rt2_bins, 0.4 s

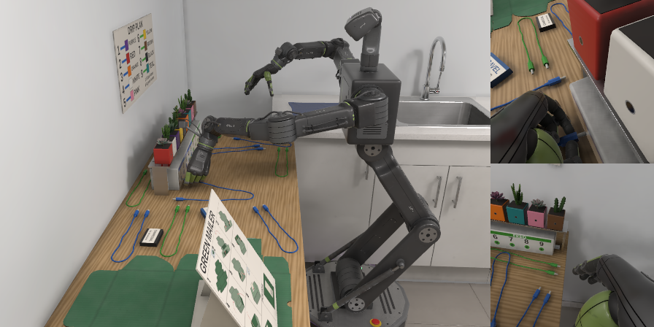R 429 -300 198, 11 41 -90, 96 -27 0, 96, tips 15 -12 123, 21 106 124, 4 106 125, -13 107 122, -28 104 102. L 675 226 13, 39 -19 -90, -3 -98 20, 1, tips 16 -35 105, 18 -57 107, 6 -45 63, -10 -43 56, -22 -42 51. Base. Camera 376 1712 764, 5 -91 -41, -100 -6 -1

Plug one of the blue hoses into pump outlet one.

0 128 128 128 128 128 128 0 128 128 128 128 128 128 128 128 128 128 128 128 128 128 128 129 127 130 128 128 128 255 129 125 127 129 130 127 128 128 128 128 128 128 128 128 128 128 128 128
